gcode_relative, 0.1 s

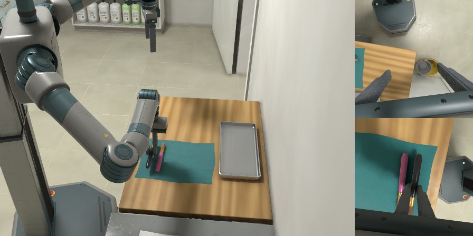R 448 -259 35, 0 0 -100, -94 33 0, 17. L 524 179 300, 0 0 -100, 0 100 0, 128. Camera 300 -1479 1128, 16 78 -60, 98 -21 0

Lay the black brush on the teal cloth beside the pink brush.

T1 G91 G1 X-0.2 Y-0.2 Z-5.8 A0.0 B0.0 C0.0 S0.0
